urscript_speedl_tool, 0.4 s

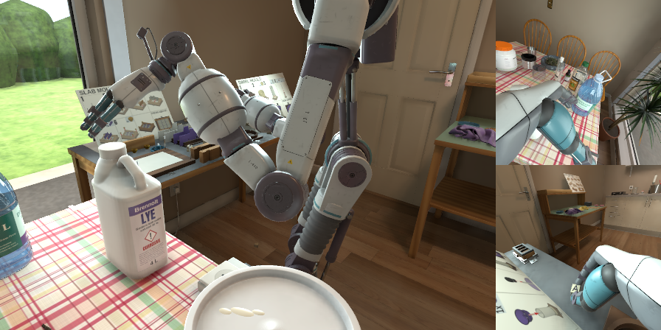R 118 516 1682, 19 83 52, 94 0 -35, 5, tips 21 40 153, 24 76 155, 9 54 89. L -367 224 842, -69 67 28, 21 -18 96, 119, tips 21 14 152, 30 -130 154, 6 -130 154. Base. Camera 1304, 0 40 92, 100 -1 0

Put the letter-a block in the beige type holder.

speedl(in_tool([0.011, -0.001, -0.010, 0.01, 0.00, -0.02]), a=5) # right
rq_move(255) # right
set_thumb([0.000, 0.004, -0.002]) # right
set_index([0.002, -0.004, -0.001]) # right
set_middle([0.000, 0.000, -0.010]) # right
speedl(in_tool([0.000, 0.000, 0.000, 0.00, 0.00, 0.00]), a=5) # left
rq_move(0) # left
set_thumb([0.000, 0.000, 0.000]) # left
set_index([0.000, 0.000, 0.000]) # left
set_middle([0.000, 0.000, 0.000]) # left
set_base([0.000, 0.000, 0.000])
